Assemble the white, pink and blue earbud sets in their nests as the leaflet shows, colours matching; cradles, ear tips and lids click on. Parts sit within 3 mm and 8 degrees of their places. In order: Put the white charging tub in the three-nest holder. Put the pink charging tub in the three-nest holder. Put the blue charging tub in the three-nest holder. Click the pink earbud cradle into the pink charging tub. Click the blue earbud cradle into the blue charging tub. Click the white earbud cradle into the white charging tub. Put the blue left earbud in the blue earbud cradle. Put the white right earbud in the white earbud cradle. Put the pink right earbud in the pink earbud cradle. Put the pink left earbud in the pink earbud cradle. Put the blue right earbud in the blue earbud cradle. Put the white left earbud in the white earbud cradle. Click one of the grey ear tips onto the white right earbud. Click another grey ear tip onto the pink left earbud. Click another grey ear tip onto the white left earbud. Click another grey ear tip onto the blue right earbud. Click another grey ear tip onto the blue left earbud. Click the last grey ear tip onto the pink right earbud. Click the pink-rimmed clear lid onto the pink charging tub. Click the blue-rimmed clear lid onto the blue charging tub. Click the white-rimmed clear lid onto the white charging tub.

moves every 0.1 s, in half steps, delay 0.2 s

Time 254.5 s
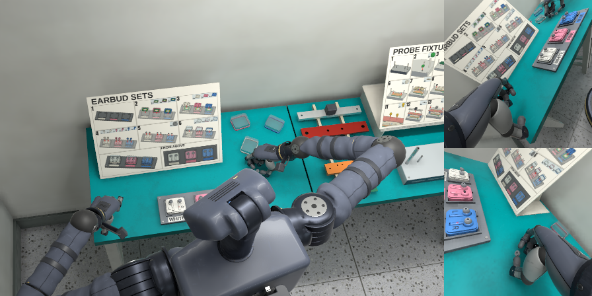C560 R563916466486597479417501556010t517529606i518565608m507544574r490541566l479539560e641818431 L447896408500600500467500406032t516486608i516421609m506457574r490460566l479461560e405843313

R500502500479500516500
R498500501486500512500
R500500500491500505500
hold
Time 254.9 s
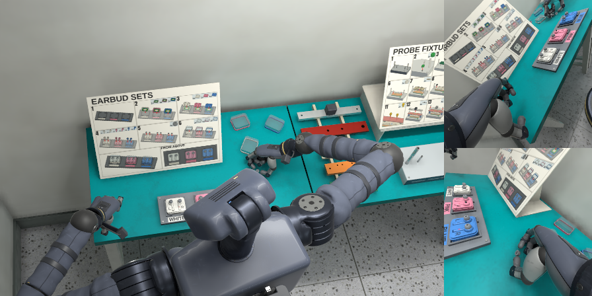C560 R563916465475590463417500556010t517529606i518565608m507544574r490541566l479539560e641824430 L447896408500600500467500406032t516486608i516421609m506457574r490460566l479461560e405843313

hold
hold
hold
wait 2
R499502498499488503500
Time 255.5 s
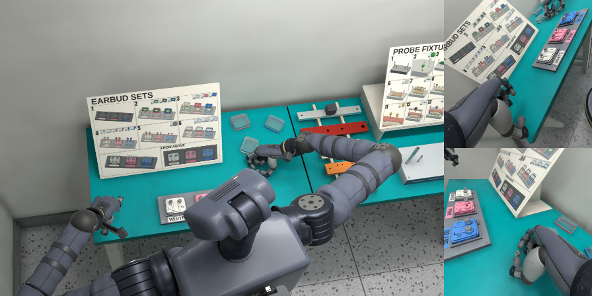C560 R563916465474588461417501556010t517529606i518565608m507544574r490541566l479539560e640824430 L447896408500600500467500406032t516486608i516421609m506457574r490460566l479461560e405843313

R498502497497478504500
R497502499498484501500
R498502501
R500502500
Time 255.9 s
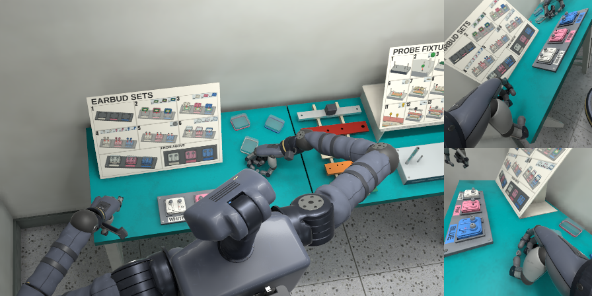C560 R563916465477587457412500548010t517529606i518565608m507544574r490541566l479539560e639826431 L447896408500600500467500406032t516486608i516421609m506457574r490460566l479461560e405843313

hold
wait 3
Rt500504500i500496500
Ri500495500
Rt500504500
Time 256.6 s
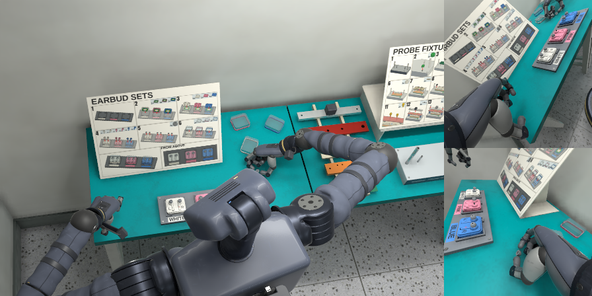C560 R563916465477588457412500547010t517529606i518565608m507544574r490541566l479539560e638826431 L447896408500600500467500406032t516486608i516421609m506457574r490460566l479461560e405843313

Ri500495500
Rt500502500
Rt500502500i500497500
Rt500499500i500499500r500500499
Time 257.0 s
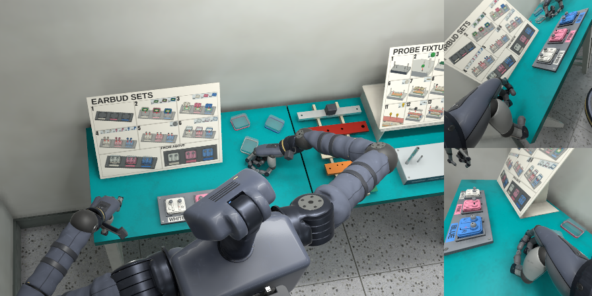C560 R563916465477588457412500547003t517533606i518559608m507544574r490541566l479539560e638826431 L447896408500600500467500406032t516486608i516421609m506457574r490460566l479461560e405843313

Rm499500499l500500499
Ri500500499m499500498r500500498l500500498
Rt500501500i500499500m500500498
hold
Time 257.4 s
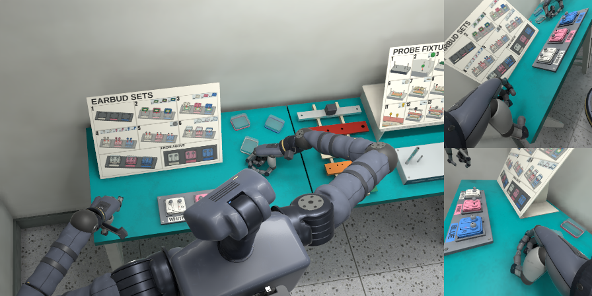C560 R563916465477588457412500547003t517533606i518558608m506544574r490541565l479539559e638826431 L447896408500600500467500406032t516486608i516421609m506457574r490460566l479461560e405843313

hold
Ri500498500
Ri500498499
hold
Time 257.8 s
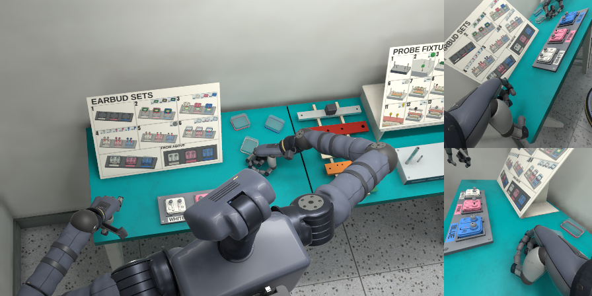C560 R563916465477588457412500547003t517533606i518558608m507544572r490541564l479539558e638826431 L447896408500600500467500406032t516486608i516421609m506457574r490460566l479461560e405843313

hold
hold
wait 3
R499498498503500498500
R499496498510500494500
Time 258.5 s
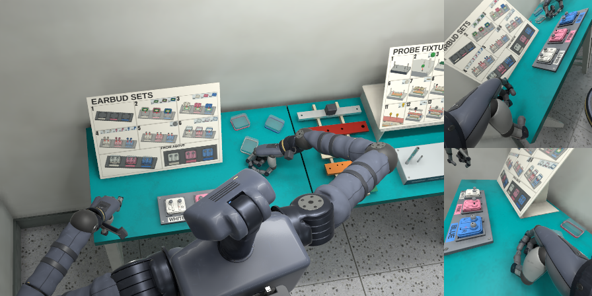C560 R563916465477588457412500547002t517533606i518557608m507544572r490541564l479539558e638826431 L447896408500600500467500406032t516486608i516421609m506457574r490460566l479461560e405843313

R500496500524500486500
R502494499535500480500
R499494498531500485500e507466501
R497496499522500490500
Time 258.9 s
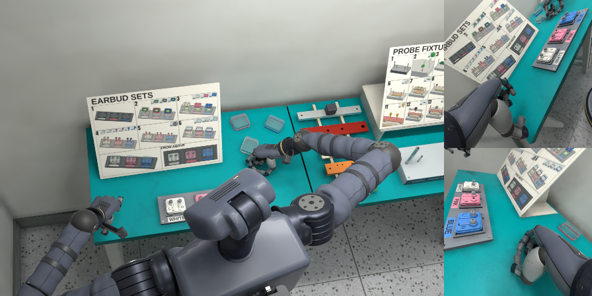C560 R563916465486595472412501547002t517533607i518557608m507544572r490541564l479539558e641822430 L447896408500600500467500406032t516486608i516421609m506457574r490460566l479461560e405843313

R498498501517500490500
R500500500516500491500
R500500500516500491500
R501500497516500491500
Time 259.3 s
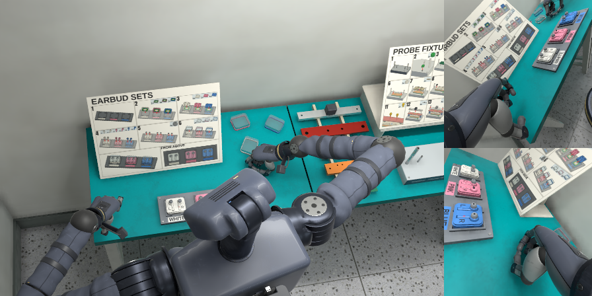C560 R563915466493599485412501547002t517533607i518557608m507544572r490541564l479539558e641817431 L447896408500600500467500406032t516486608i516421609m506457574r490460566l479461560e405843313

R498498497516498491500
R499500498519500489500
R500500500525500488500
R503500501527500487500
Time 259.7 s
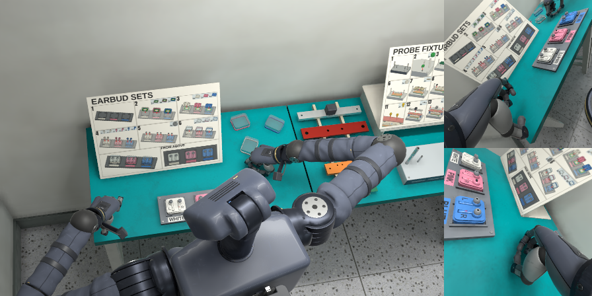C560 R563915466501600499412501547002t517533607i518557608m507544572r490541564l479539558e641817430 L447896408500600500467500406032t516486608i516421609m506457574r490460566l479461560e405843313

R501498502527500487500e513528479
R500500500535500480500
R500502500547500474500
R497500499555500471500
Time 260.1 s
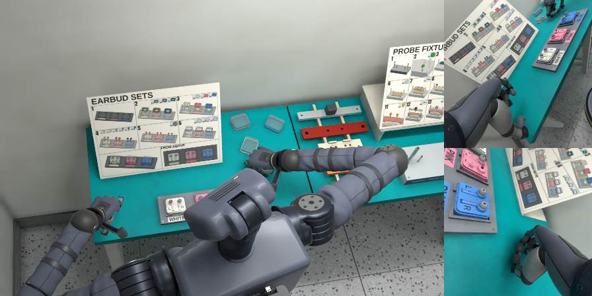C560 R564915466510598517412501547002t517533607i518557608m507544572r490541564l479539558e643822427 L447896408500600500467500406032t516486608i516421609m506457574r490460566l479461560e405843313

R497500499556500473500
R497500499553498472500
R496502497549498473500
R496502497539500480500
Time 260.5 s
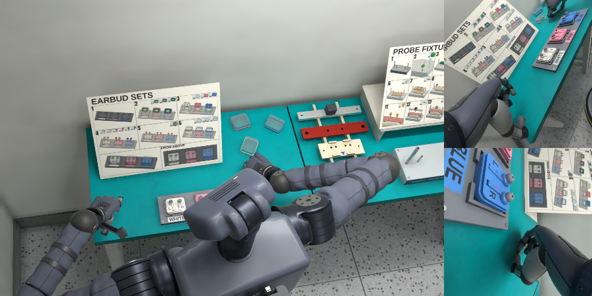C560 R565915468531576557412500547002t517533607i518557608m507544572r490541564l479539558e640834427 L447896408500600500467500406032t516486608i516421609m506457574r490460566l479461560e405843313

R499502498527500487500
R502502499514500492500
hold
R500502500
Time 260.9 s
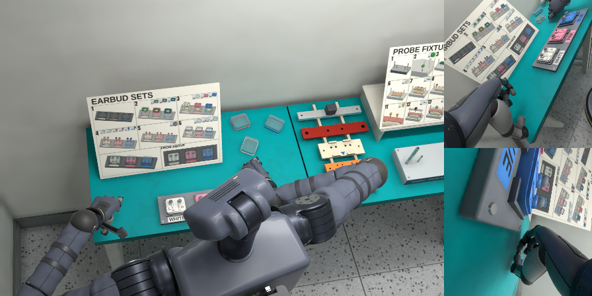C560 R564914468538560571412500547002t517533607i518557608m507544572r490541564l479539558e636840427 L447896408500600500467500406032t516486608i516421609m506457574r490460566l479461560e405843313

hold
hold
Ri500499500
hold
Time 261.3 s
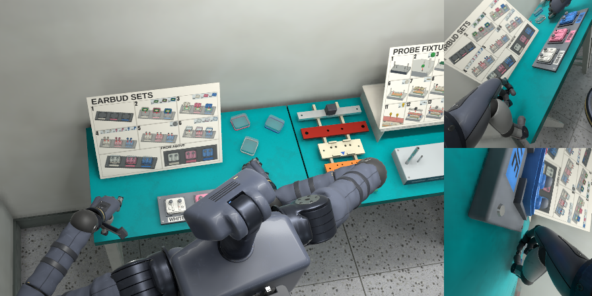C560 R564915468538559571412500547002t517533606i518557608m507544572r490541564l479539558e635841427 L447896408500600500467500406032t516486608i516421609m506457574r490460566l479461560e405843313

Rt500499500i500501500
Rt500498501i500502500
Rt500496501i500504500
Rt500495501i499505500
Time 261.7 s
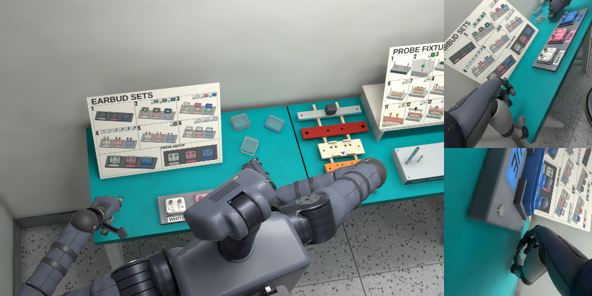C560 R564915468538559571412500547003t517532607i518558608m507544572r490541564l479539558e635841427 L447896408500600500467500406032t516486608i516421609m506457574r490460566l479461560e405843313

Rt500493500i499509500m500500501r500500501l500500501
Rt500493500i499507500
Rt501495499i500503500m500500502
Rr500500501l500500501
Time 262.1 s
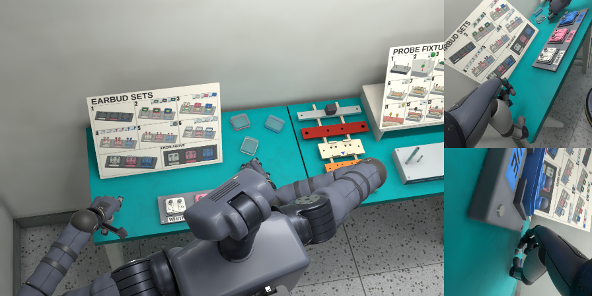C560 R564915468538559571412500547013t517527607i518565608m507544572r490540565l479539558e635841427 L447896408500600500467500406032t516486608i516421609m506457574r490460566l479461560e405843313

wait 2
Rt500501500
hold
R501498502t500502500
R501498502498500501500
R500496500495500503500t500502500
R500494500484504509500t500502500
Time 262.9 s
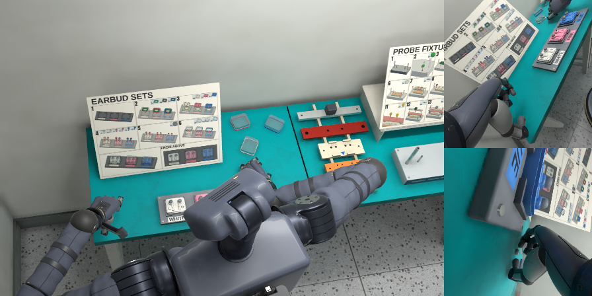C560 R565914468538559571412500547015t517525606i518566608m507544574r490540566l479539560e635841427 L447896408500600500467500406032t516486608i516421609m506457574r490460566l479461560e405843313

R501492502472508516500
R502490503460510522500
R501490502452510529500
R501492502450512530500
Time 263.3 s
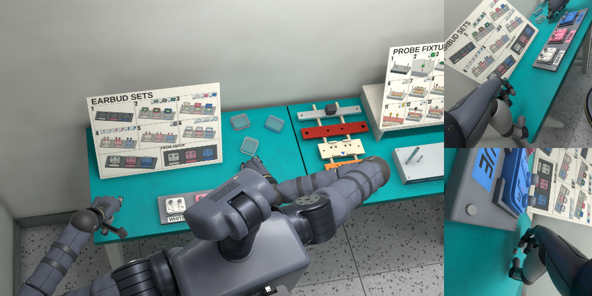C560 R565914468536569562413500550014t517527606i518566608m507544574r490540566l479539560e637837427 L447896408500600500467500406032t516486608i516421609m506457574r490460566l479461560e405843313

R501492502450512533500
R501494502452512534500
R503496501456512532500
R503496501463510528500
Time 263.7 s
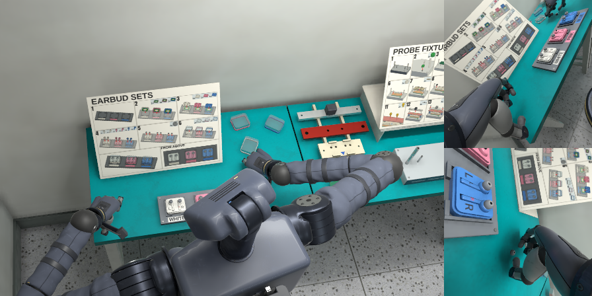C560 R564913467519595525418501558013t517527606i518566608m507544574r490540566l479539560e644826425 L447896408500600500467500406032t516486608i516421609m506457574r490460566l479461560e405843313

R501496502473506522500
R501498502485504513500
hold
hold
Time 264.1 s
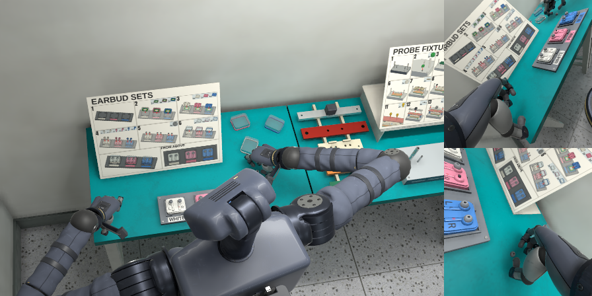C560 R564912466501600501422500563013t517527606i518566608m507544574r490540566l479539560e645822424 L447896408500600500467500406032t516486608i516421609m506457574r490460566l479461560e405843313

hold
hold
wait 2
R501508497
R500514496
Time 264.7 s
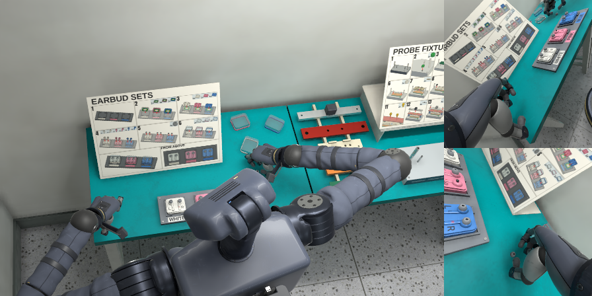C560 R564912466500600500423500563013t517527606i518566608m507544574r490540566l479539560e645822424 L447896408500600500467500406032t516486608i516421609m506457574r490460566l479461560e405843313

R501516497
R500516500
R500512500
R500508500
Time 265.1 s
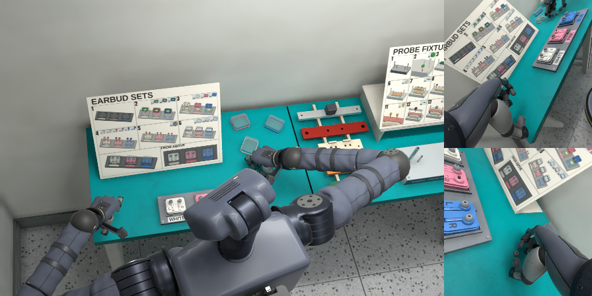C560 R564916465500600500422500563013t517527606i518566608m507544574r490540566l479539560e645824425 L447896408500600500467500406032t516486608i516421609m506457574r490460566l479461560e405843313

hold
hold
R502500499t500504500i500496500
R502498499t500510500
Ri500496500
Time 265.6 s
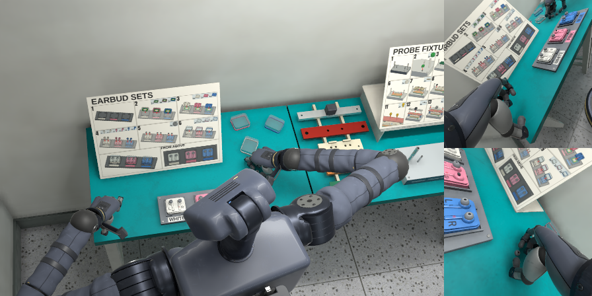C560 R564917466500600500423500563013t517527606i518566607m507544574r490540566l479539560e645824425 L447896408500600500467500406032t516486608i516421609m506457574r490460566l479461560e405843313

Rt500502500i500496500
Rt500499500i500496500
Rt500499500i500496500
Rt500502500i500497500
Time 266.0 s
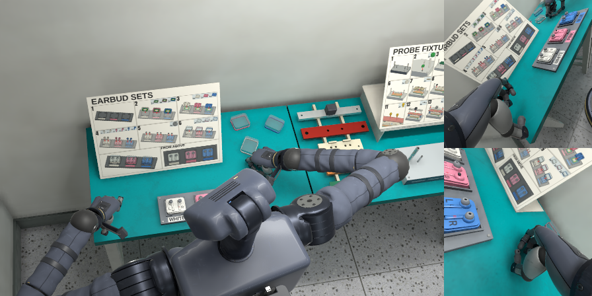C560 R564916465500600500423500563002t517535606i518562607m507544574r490540566l479539560e645824425 L447896408500600500467500406032t516486608i516421609m506457574r490460566l479461560e405843313

Ri500500501
Rt500501499i500498499m500500499r500500499l500500499
Rm500500497r500500497l500500498
Rt501501499i501497499l501500497
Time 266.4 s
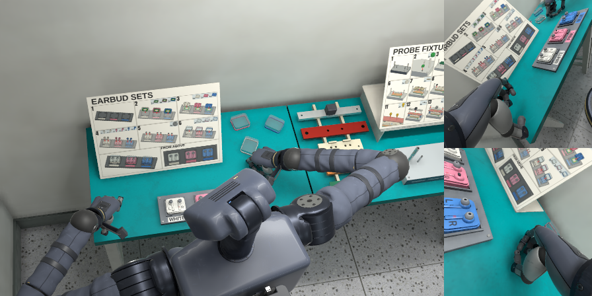C560 R564916465500600500423500563001t517535607i518559608m507544574r490540566l479539560e645824425 L447896408500600500467500406032t516486608i516421609m506457574r490460566l479461560e405843313

Rm500500497r500500497
Rm500500497l501501498
Ri500498499r500501498
Rt500502500l500501499
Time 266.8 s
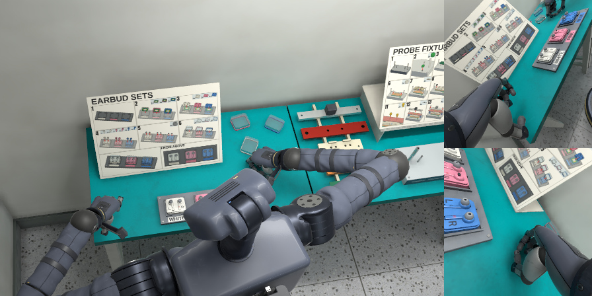C560 R564916466500600500423500563001t518535606i519557608m507544571r490540563l479539557e645824425 L447896408500600500467500406032t516486608i516421609m506457574r490460566l479461560e405843313

R500494500
R498486497
R485472490499500498500
R469458481497500495500
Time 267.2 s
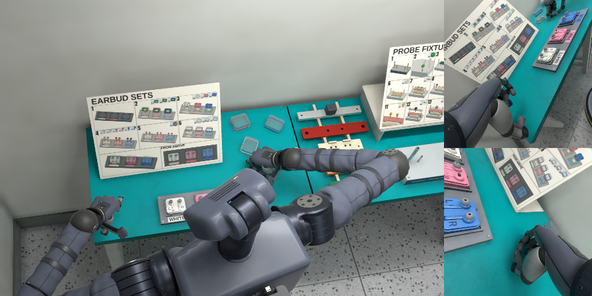C560 R564915465500600500423500563000t518535606i519557608m507544569r490541561l479540555e645823424 L447896408500600500467500406032t516486608i516421609m506457574r490460566l479461560e405843313

R445452464493500492500e482498521
R425454452492500491500e468508536
R415466447491500489500
R413478443491500489500
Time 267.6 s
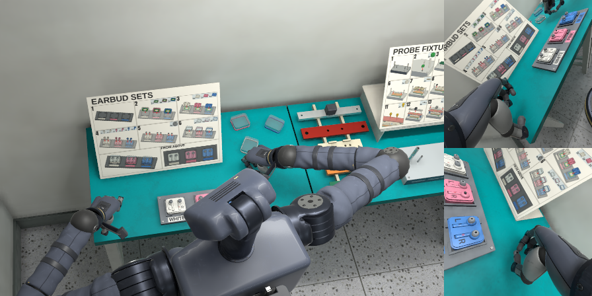C560 R555906459504600496423505563000t518535606i519557608m507544569r490541561l479540555e641823429 L447896408500600500467500406032t516486608i516421609m506457574r490460566l479461560e405843313

R412490441491500489500
R413498443491500489500
R420500446491498489500e409538546
R431500454492498491500e416526538
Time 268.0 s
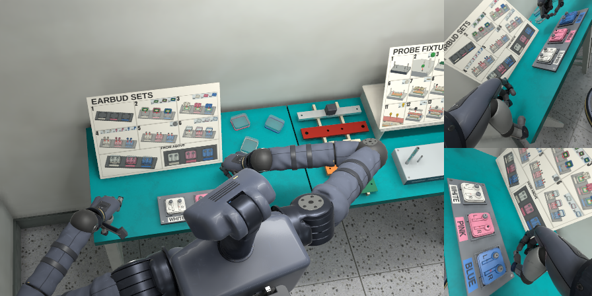C560 R539902448512599491424515563000t518535606i519557608m507544569r490541561l479540555e630830437 L447896408500600500467500406032t516486608i516421609m506457574r490460566l479461560e405843313

R449500467494500494500
R468500479
R485500490499500498500
R495500496
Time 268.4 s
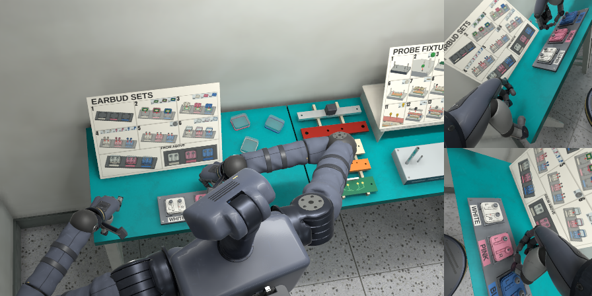C560 R523902438519597485425524561000t518535606i519557608m507544569r490541561l479540555e611837446 L447896408500600500467500406032t516486608i516421609m506457574r490460566l479461560e405843313

hold
hold
hold
hold
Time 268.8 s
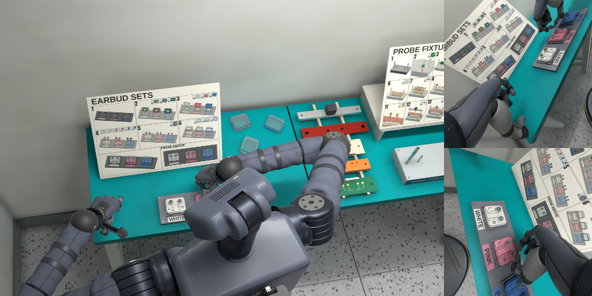C560 R522902437519597485425524561000t518535606i519557608m507544569r490541561l479540555e610838446 L447896408500600500467500406032t516486608i516421609m506457574r490460566l479461560e405843313

hold
R501510502496500500500
R503520501
R503520501497502499500
R502514499
hold
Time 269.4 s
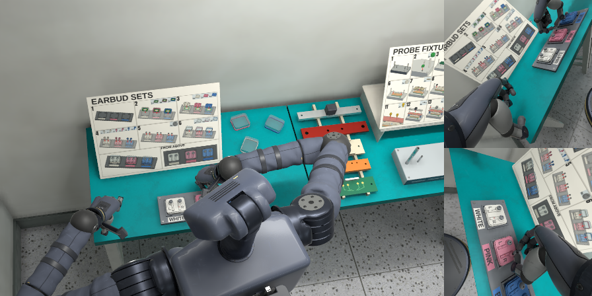C560 R522905437519597483425526561000t518535606i519557608m507544569r490541561l479540555e610839446 L447896408500600500467500406032t516486608i516421609m506457574r490460566l479461560e405843313

R501502497
R503500498
R503500498502500503500
R503500498510500513500
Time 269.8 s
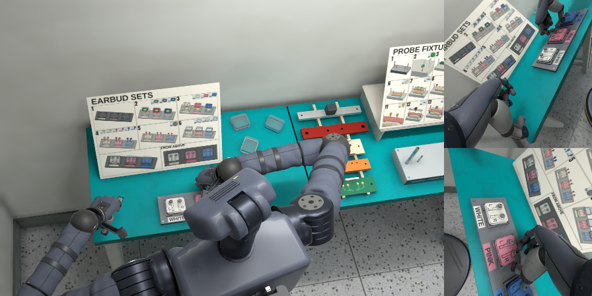C560 R522906437519597483425526561000t518535606i519557608m507544569r490541561l479540555e610839445 L447896408500600500467500406032t516486608i516421609m506457574r490460566l479461560e405843313

R503502498517500522500
R505502497518500524500
R503502496517500522500
R499504498
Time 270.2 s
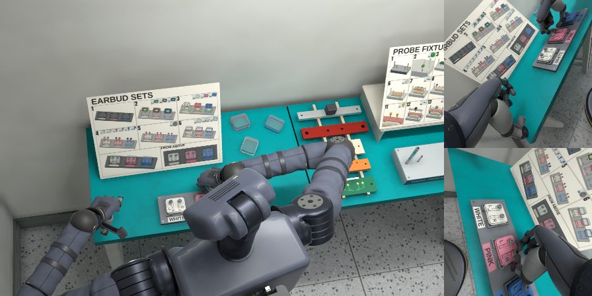C560 R522907437508599491423512563000t518535606i519557608m507544569r490541561l479540555e617841441 L447896408500600500467500406032t516486608i516421609m506457574r490460566l479461560e405843313

R500506500505500504500
hold
R500502500
hold
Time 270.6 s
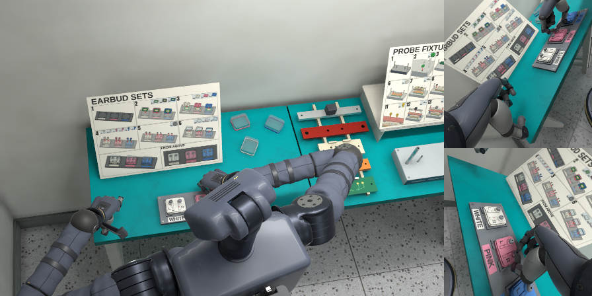C560 R522907437500600498422502563000t518535606i519557607m507544569r490541561l479540555e619843439 L447896408500600500467500406032t516486608i516421609m506457574r490460566l479461560e405843313

hold
hold
hold
hold
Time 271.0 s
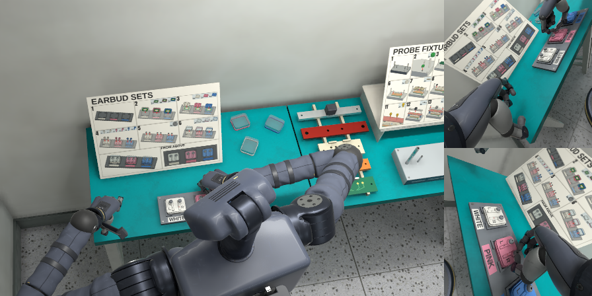C560 R522907437500600498422501563000t518535606i519557607m507544569r490541561l479540555e619843439 L447896408500600500467500406032t516486608i516421609m506457574r490460566l479461560e405843313

R500500500t500501499i500499500
R500498500t500499500i500499500
R500494500t500498500i500502500
R500490500t500496502i500503500
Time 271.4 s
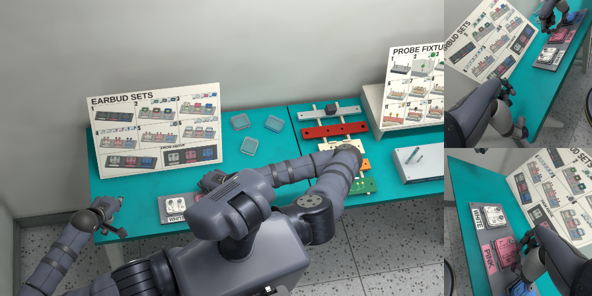C560 R522907437500600498423502563000t518535606i519557608m507544569r490541561l479540555e619843439 L447896408500600500467500406032t516486608i516421609m506457574r490460566l479461560e405843313

R503490498t500497500i499505500m500500501r500500501l500500501
R506490494i499504500m500500503r500500502l500500502
R512494489503500501500m500500504e509492500
R518498483504500500500m500499503r499500502l500500502
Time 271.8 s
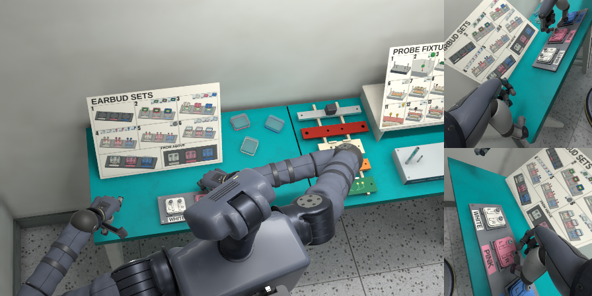C560 R523906436500600498422502563006t518532607i518561608m507544569r491541562l479540556e620842439 L447896408500600500467500406032t516486608i516421609m506457574r490460566l479461560e405843313

R514504488m499500502r499500502
R504510495m499500502
R500512500l500499501
R500510500m500500501r500499501
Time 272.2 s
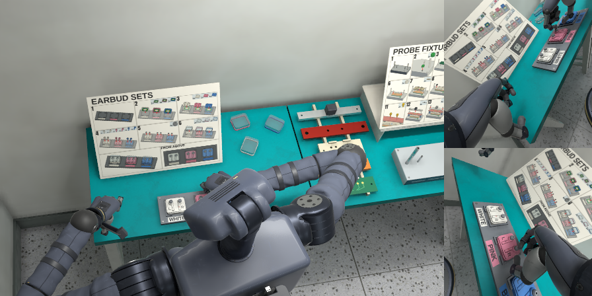C560 R525905434500600500422500563006t518531606i518562608m507543573r490541564l478540558e622841438 L447896408500600500467500406032t516486608i516421609m506457574r490460566l479461560e405843313

R502508499
R502508499i500501501r500499501
Ri500501502l501500501
hold
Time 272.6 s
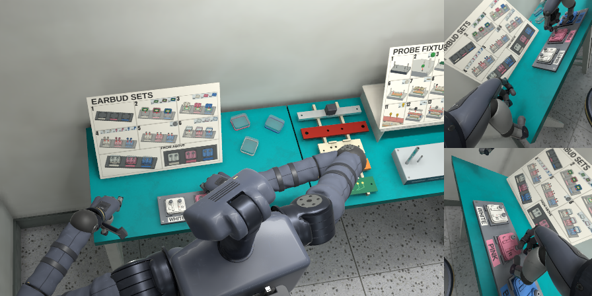C560 R525907434500600500422500563006t518531606i518562606m506543574r490540565l478539559e622842438 L447896408500600500467500406032t516486608i516421609m506457574r490460566l479461560e405843313

Ri499501503
hold
R502504499t500495501i499507503
R502496499t499490500i498514502
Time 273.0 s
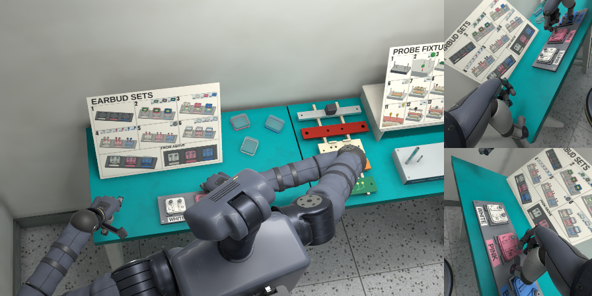C560 R525907434500600500422500563006t518531606i518561607m506543574r490540566l479539560e622842438 L447896408500600500467500406032t516486608i516421609m506457574r490460566l479461560e405843313

R502484499t499492500i498515502
R500470500t499495500i498513501
R500464500i500501499
R500476500i501496499
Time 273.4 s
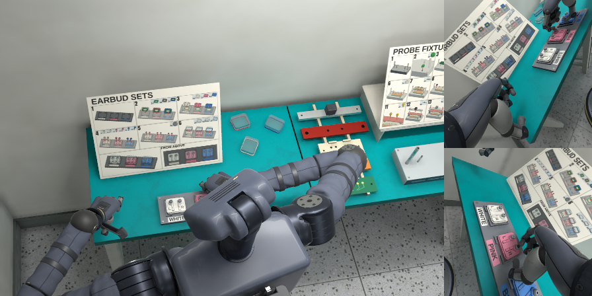C560 R525904434500600500422500563021t517523606i516575609m506543574r490540566l479539560e622841438 L447896408500600500467500406032t516486608i516421609m506457574r490460566l479461560e405843313

hold
hold
hold
hold
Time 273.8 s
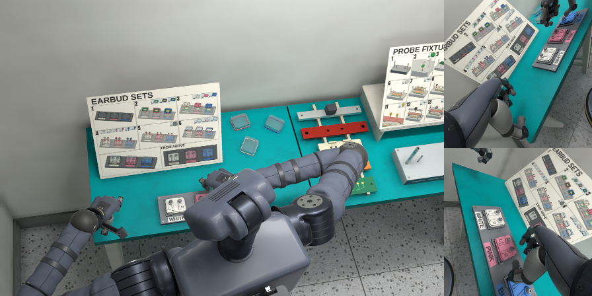C560 R525900434500600500423500563022t516522607i517573608m506543574r490540566l479539560e622840439 L447896408500600500467500406032t516486608i516421609m506457574r490460566l479461560e405843313

hold
Rt501498503i499503505m500500504
Rt502490512i500513514m499502520
Rt501478517i503525516m499522542
Rt497471512i506526510m500555545
Rt498478504i506517502m501554528
